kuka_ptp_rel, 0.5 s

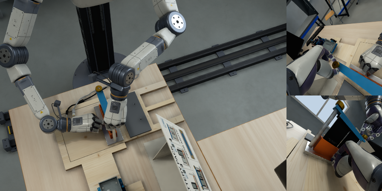R joints 28 38 -45 62 -41 60 71, 541 -171 38, 18 63 -75, 19 73 66, 0, tips 21 44 80, 17 48 124, 6 44 74, -10 40 66, -23 39 60. L joints 65 -1 -67 67 42 -67 27, 628 -140 198, -1 0 -100, -82 57 0, 11, tips 15 -27 124, 15 -63 125, 6 -45 63, -10 -43 56, -22 -42 50. Torso joints 733. Camera 1143 -249 1340, -45 20 -87, 37 93 2

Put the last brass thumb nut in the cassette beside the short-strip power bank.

L: PTP_REL {A1 -0.09, A2 0.02, A3 -0.01, A4 -0.04, A5 -0.05, A6 0.10, A7 -0.04}
L: GRIP(19.0)
L: SET_thumb({thumb_x -1.6, thumb_y 26.1, thumb_z 6.4})
L: SET_index({index_x -3.1, index_y -23.2, index_z 6.8})
L: SET_middle({middle_x 0.0, middle_y 0.1, middle_z 3.5})
L: SET_ring({ring_x 0.3, ring_y 0.4, ring_z 2.3})
L: SET_little({little_x -0.4, little_y 0.3, little_z 1.9})
